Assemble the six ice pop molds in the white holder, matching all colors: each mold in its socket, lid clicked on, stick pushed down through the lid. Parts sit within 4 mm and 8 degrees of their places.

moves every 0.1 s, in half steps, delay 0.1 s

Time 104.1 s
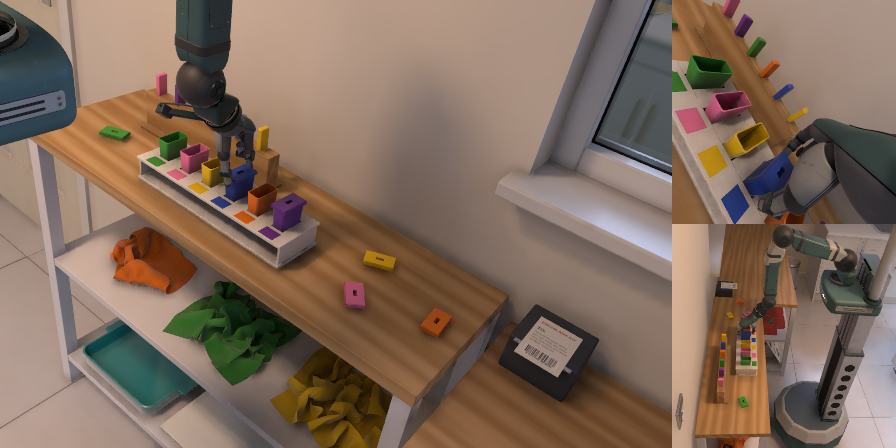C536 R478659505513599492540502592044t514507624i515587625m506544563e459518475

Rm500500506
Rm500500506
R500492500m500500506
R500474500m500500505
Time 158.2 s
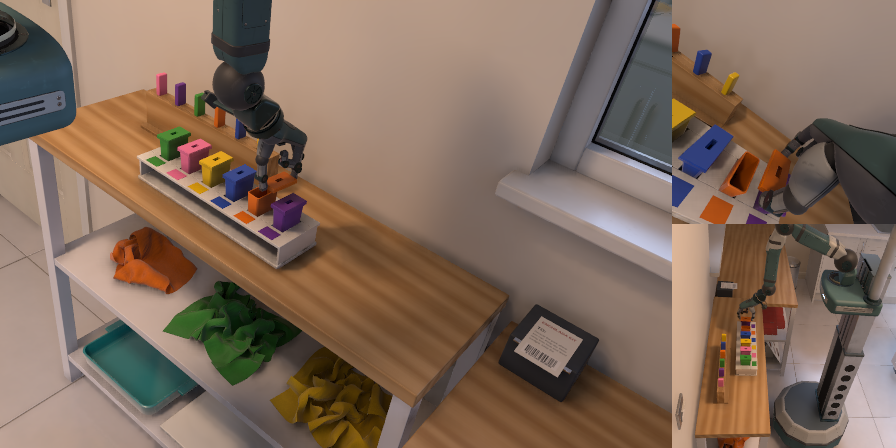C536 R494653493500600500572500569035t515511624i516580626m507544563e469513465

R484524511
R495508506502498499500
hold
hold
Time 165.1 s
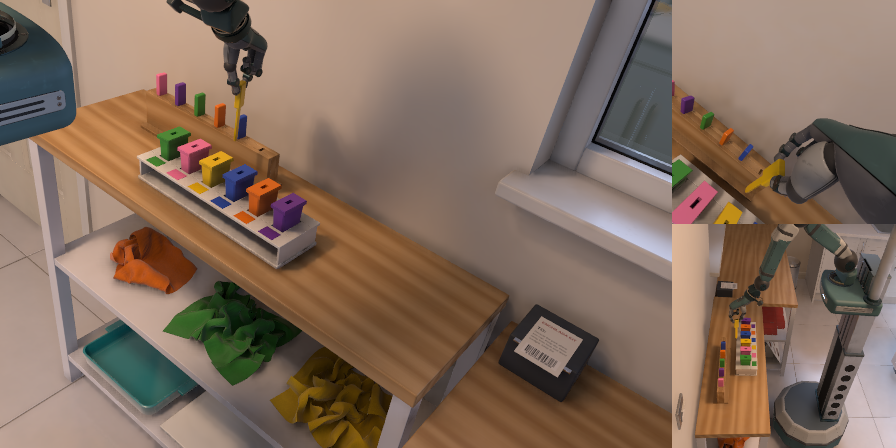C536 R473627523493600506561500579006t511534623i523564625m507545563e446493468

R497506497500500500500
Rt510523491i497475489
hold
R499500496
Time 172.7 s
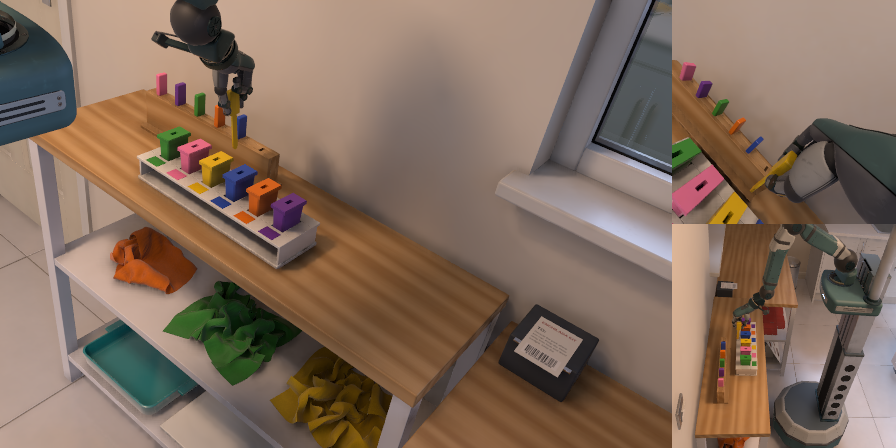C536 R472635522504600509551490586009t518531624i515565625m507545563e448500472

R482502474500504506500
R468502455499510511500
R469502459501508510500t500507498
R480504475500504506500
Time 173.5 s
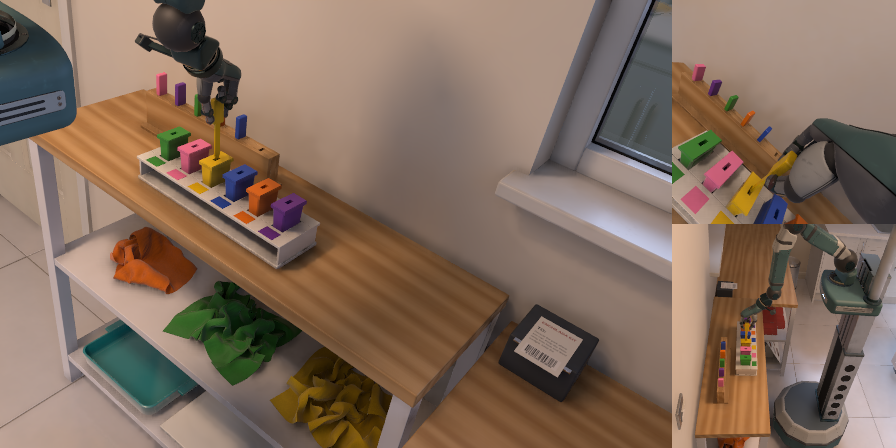C536 R466637514498600509556494583009t518531624i515565625m507545563e447499472

R500510500
R500510500
hold
hold
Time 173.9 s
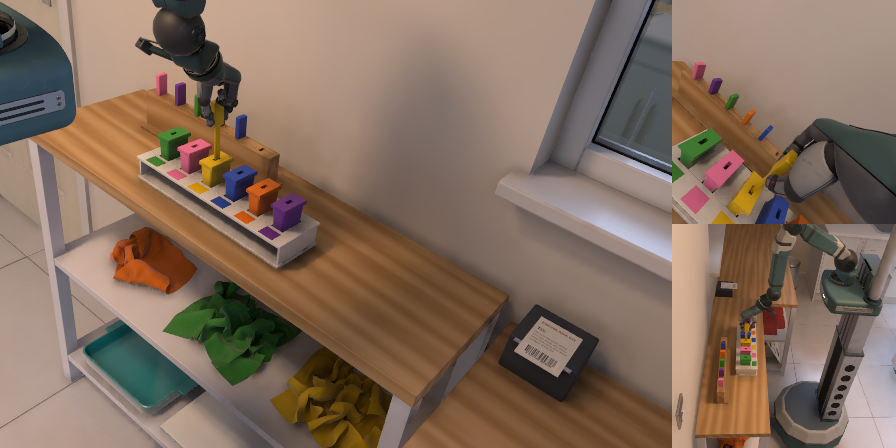C536 R466638514498600509556494583009t518531624i515565625m507545563e448500473

hold
Rt499512497i501488497m500500501
R499504498t500518494i503482494
R499506498
hold
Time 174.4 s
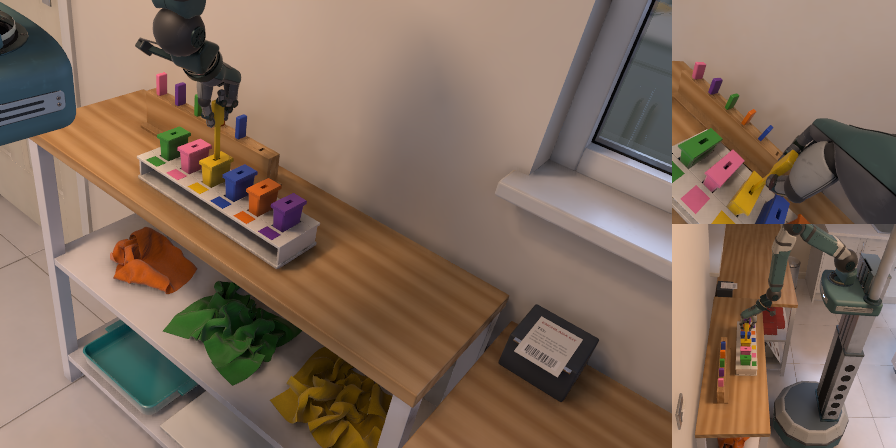C536 R466638514498600509556494583008t517532624i516565625m507545563e448500473

R500510500t500518494m500500499
R500514500
R499516498
R501518498
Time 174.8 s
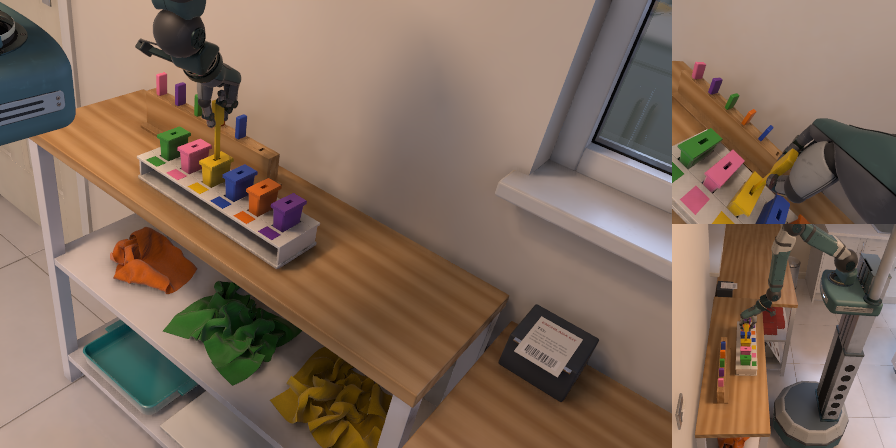C536 R466639514498600509556493583008t517532624i516565625m507545563e448501473

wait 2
R499510498
hold
Rt501513496i502486496
R499504498t500504499i500495499
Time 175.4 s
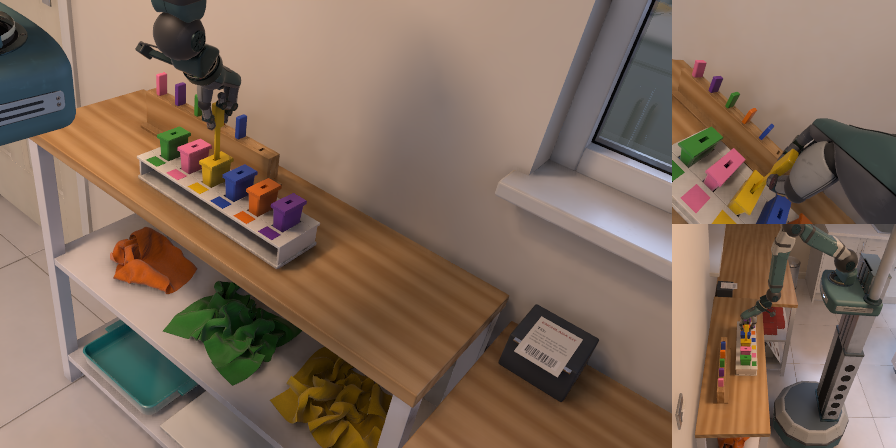C536 R466639514498600509556494583008t517532624i516565625m507545563e448502474

R499500498t500499500i500501500
R500500500t500497500i500503500
R500494500t500497500
R500462500
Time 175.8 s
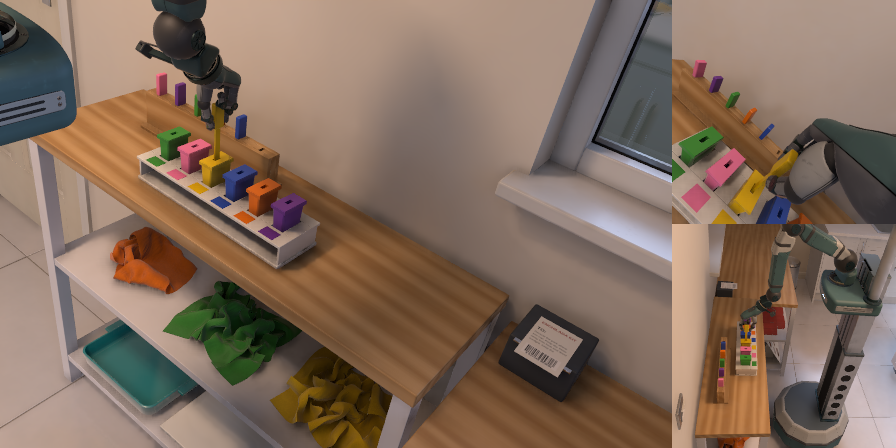C536 R466639514498600508556494583012t517529624i516568625m507545563e448501473

R500432500t500497500m500500501
R500434500t499496500m500499506
R497456497i499501500
R488478487t499497500m500500506
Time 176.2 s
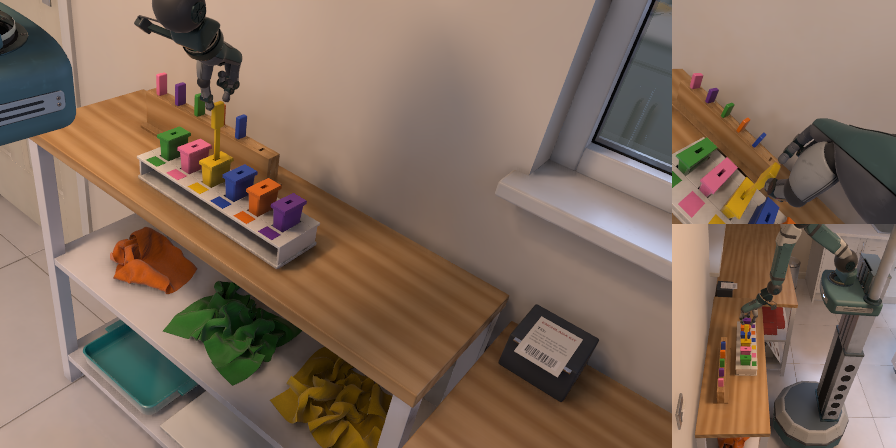C536 R465626514498600509556494583016t516525624i516569625m507544568e444491467

R479494477500498500500t499498501m499500506
R482504480m499500505
R491512492m500499503
R499526498m500500502
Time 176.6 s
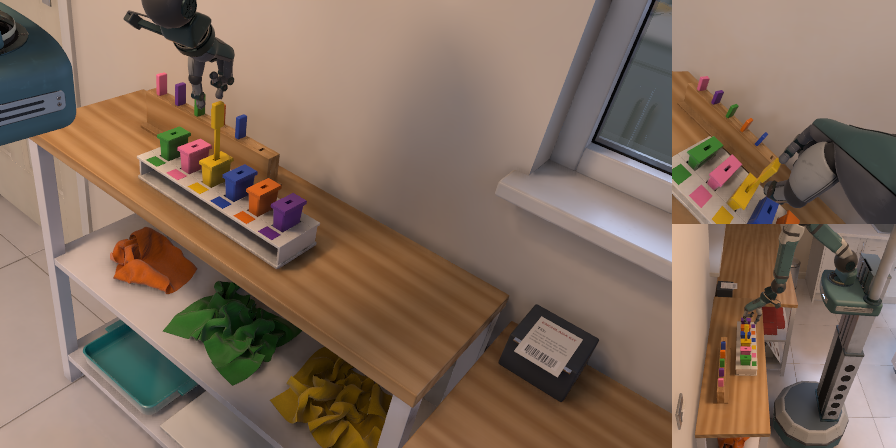C536 R462627510498600509555494583018t515524625i515570625m506543573e444490467

R502540499
R500550494
R500560492i500501501
R502564493
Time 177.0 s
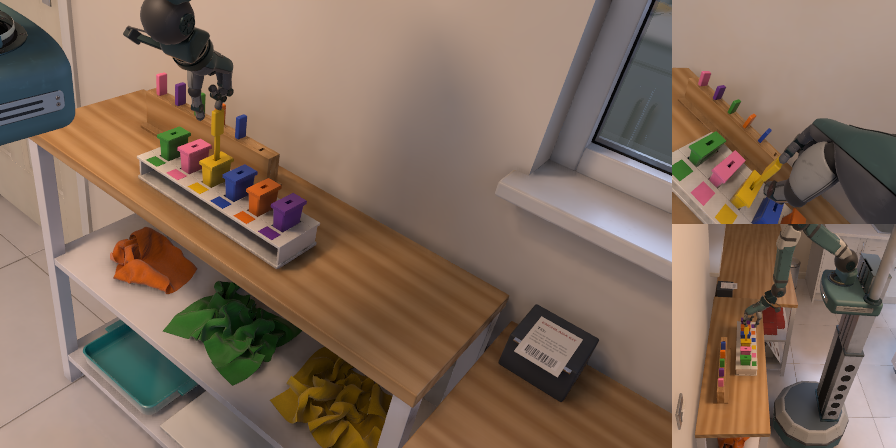C536 R462634510499599510555492583018t515524625i515570625m506543574e446497471

R502564493
R500560494
R500554494
R501538498i500498501
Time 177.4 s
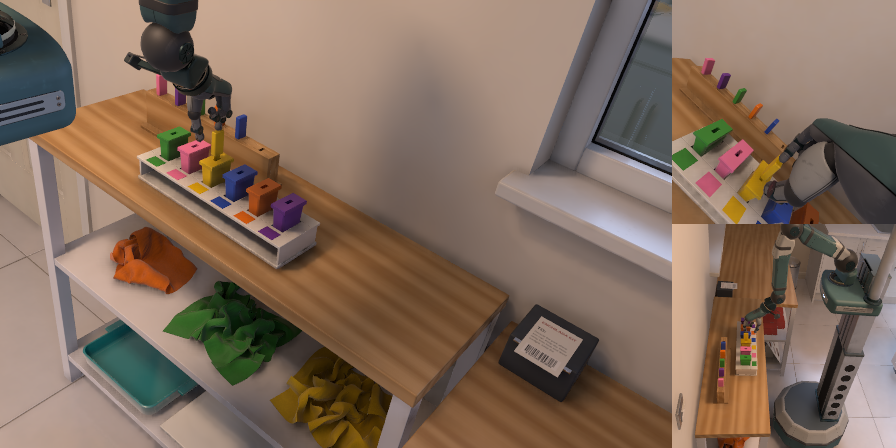C536 R463644510499599510555492583019t515524625i515572625m506543574e449506476

Ri499498501
Ri499499501
hold
R501516496i499500500
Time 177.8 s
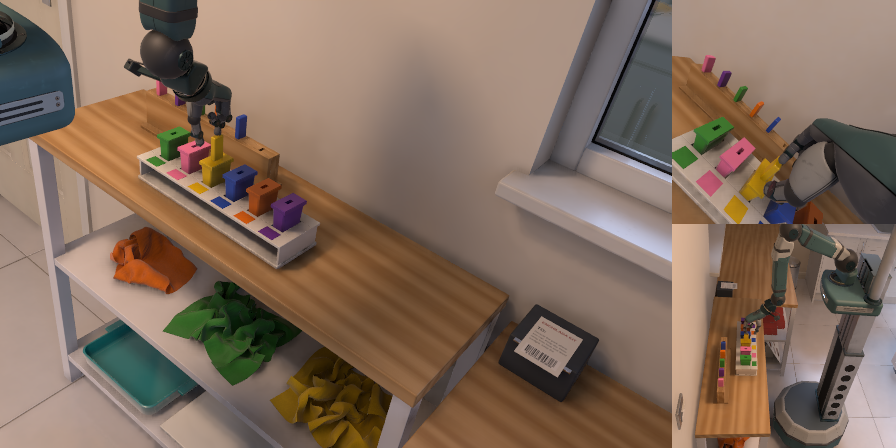C536 R463644510500599511555491583018t515523625i515569626m506543574e449507476

R501496498495502504500
R503476503t500498499i500502500
R512462534497502505500t500499500i500502500
R521462563497502505500t500499500
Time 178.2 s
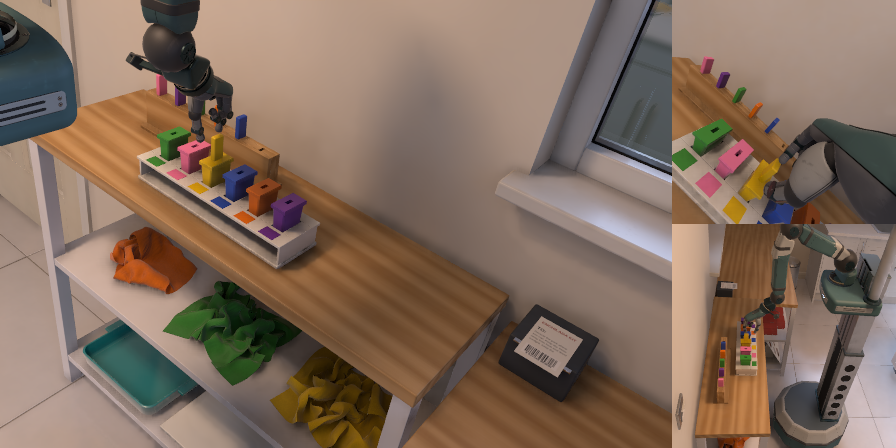C536 R464639514497600509556494583020t515522624i515571626m506543574e448502474

R527478584498502507500i500501500
R530496593500504506500
R531510595500504508500
R530518591500504506500
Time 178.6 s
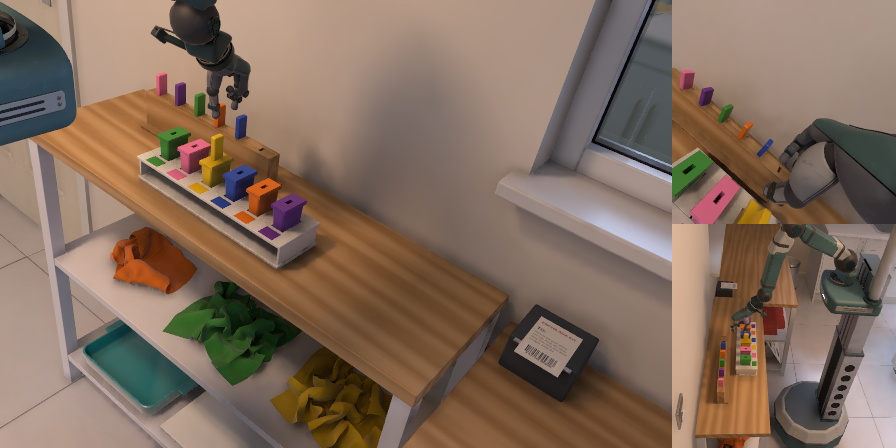C536 R469639531493599508558497581020t515522625i515572626m506544574e447504476

R526526580500504506500
R521532565
R515534543501502504500
R507532523
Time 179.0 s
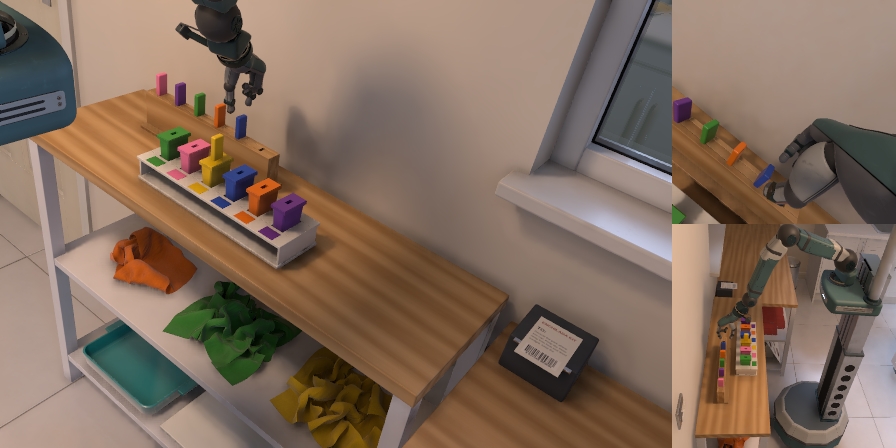C536 R474645545489599508560500580020t515522625i515572626m506544574e448514480

R502520508
hold
hold
hold
R500510500t500506500i500493500
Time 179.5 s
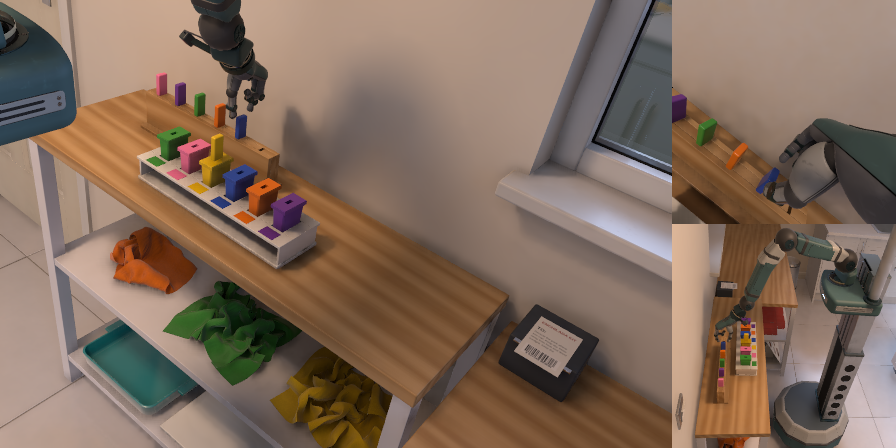C536 R474647546489599508560500580020t515522625i515572626m506544574e448517481

R500522500
R500528500i500493500
R501526498t500505500i501493500
Rt500505500i501493500
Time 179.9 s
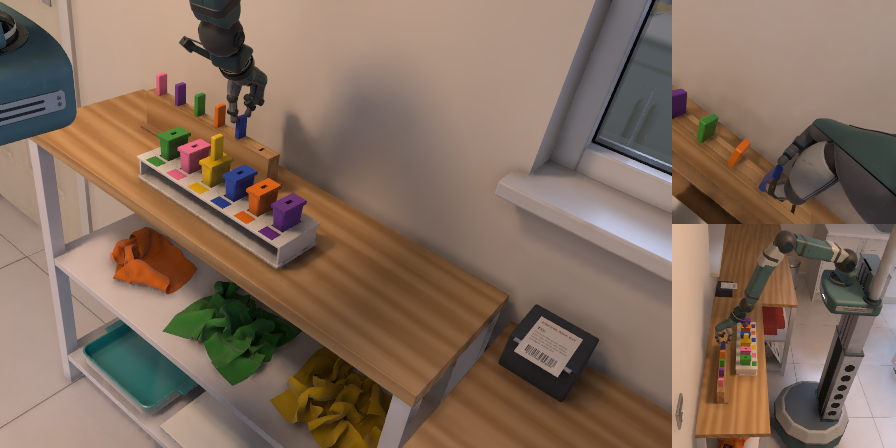C536 R474652546489599508560500580012t515527625i515565626m506543574e448521482

R499506498t500503499i500495498
Rt500510497i501489496m500500498
R500502500t501516495i502484494m500500497
R500496500t502518494i503484494
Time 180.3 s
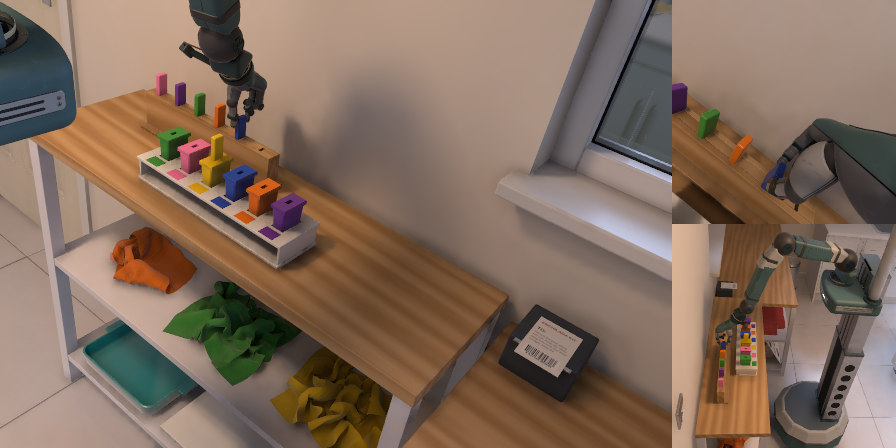C536 R474653546489599508560500580010t515529624i515562625m506544573e449521483

R500466500i503483494m500500497
R500434500m500500497
R500422500m500500497
R502422499m500500497
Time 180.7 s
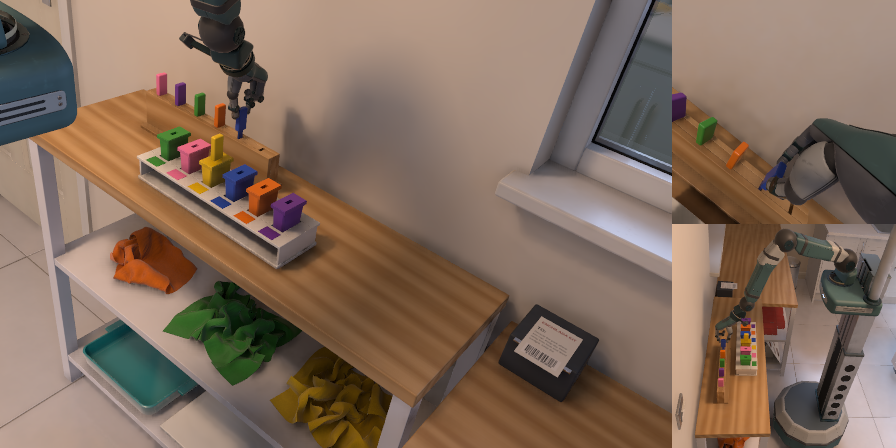C536 R474644546489599509560500580009t515529624i516562625m506544570e447512480

R503414497
R503406489498500501500m500500497
R510416464498502499500
R518438436497504497500m500500497
